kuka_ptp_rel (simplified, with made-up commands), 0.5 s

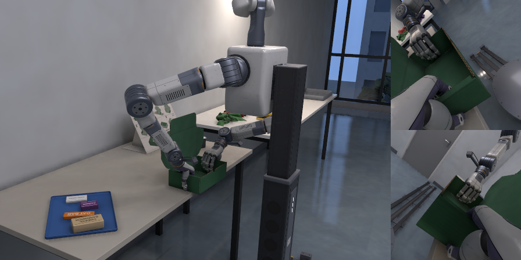R joints -14 31 -20 97 86 -62 -95, 288 -129 799, 3 34 -94, 1 94 34, 18, tips 16 32 123, 21 65 125, 4 65 125, -12 65 122, -28 68 109. L joints 70 37 -140 106 7 -8 41, 288 115 796, 0 2 -100, 2 100 2, 7, tips 16 -34 124, 21 -54 124, 4 -58 124, -13 -55 123, -28 -68 109. Torso joints 850. Base. Camera -541 1512 1509, 48 -84 -26, -86 -50 3

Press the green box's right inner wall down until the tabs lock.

R: PTP_REL {A1 0.00, A2 1.54, A3 -1.90, A4 5.53, A5 -7.88, A6 1.33, A7 8.75}
R: GRIP(0.1)
R: SET_thumb({thumb_x 0.5, thumb_y 6.1, thumb_z -4.0})
R: SET_index({index_x -0.4, index_y -3.5, index_z -2.0})
R: SET_middle({middle_x 0.0, middle_y -1.5, middle_z -1.0})
R: SET_ring({ring_x 0.0, ring_y -1.0, ring_z -0.5})
R: SET_little({little_x 0.5, little_y -0.2, little_z -1.0})
L: PTP_REL {A1 -0.18, A2 0.23, A3 0.12, A4 0.12, A5 -0.20, A6 -0.10, A7 -0.11}
L: GRIP(0.2)
